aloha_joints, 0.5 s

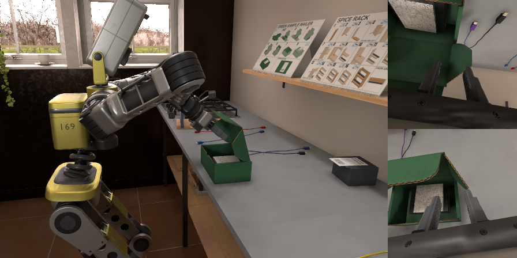R joints 126 34 -118 133 58 -70 101, 448 -99 195, 74 4 -67, 10 -99 4, 41. L joints 104 42 -96 133 52 -85 88, 450 110 195, 74 -4 -68, 10 99 4, 39. Torso joints 347. Base. Camera 141 -1064 511, 20 94 -28, 98 -21 1
[1.817, 0.733, -1.678, 2.322, 0.912, -1.475, 1.534, 0.36, 2.200, 0.592, -2.059, 2.315, 1.007, -1.226, 1.761, 0.37, 0.347, 0.000, 0.000, 0.000]

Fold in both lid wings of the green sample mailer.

[1.843, 0.912, -1.678, 2.271, 1.042, -1.224, 1.028, 0.36, 2.246, 0.751, -2.115, 2.266, 1.102, -1.001, 1.265, 0.37, 0.347, 0.000, 0.000, 0.000]
